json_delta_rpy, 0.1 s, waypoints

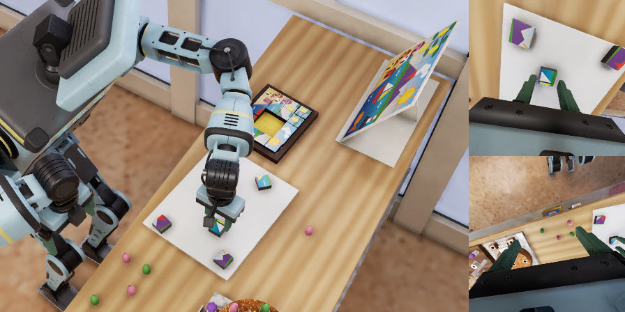R 357 -244 223, 0 0 -100, 0 100 0, 110. L 551 49 50, -1 0 -100, -100 -5 1, 43. Base. Camera 1023 -700 1579, -29 50 -81, 82 57 5

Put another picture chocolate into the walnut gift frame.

{"right": {"position": {"x": -0.1, "y": 0.0, "z": 0.0}}, "left": {"position": {"x": -0.1, "y": 0.6, "z": -0.2}}, "base": {"forward": 0.1, "left": -0.4, "turn_left": 0.0}}
